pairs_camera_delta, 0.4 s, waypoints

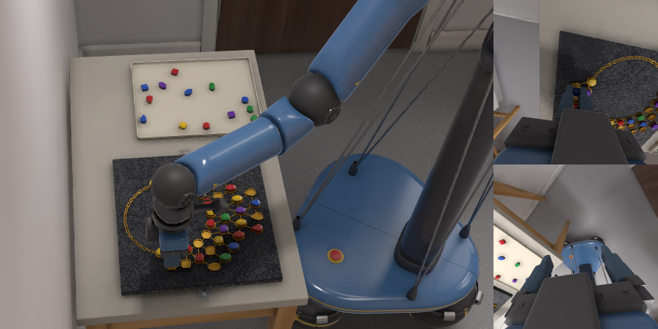R -28 -449 1935, -9 61 79, 44 -69 58, 94. L -142 173 1547, -9 61 78, -15 -79 60, 14. Base. Camera 1387, 9 -61 -79

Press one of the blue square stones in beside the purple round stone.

R: position x=+0 y=+0 z=+0 | L: position x=-2 y=+10 z=+12 grip=-14 | base forward=+0 left=+0 turn_left=+0.0
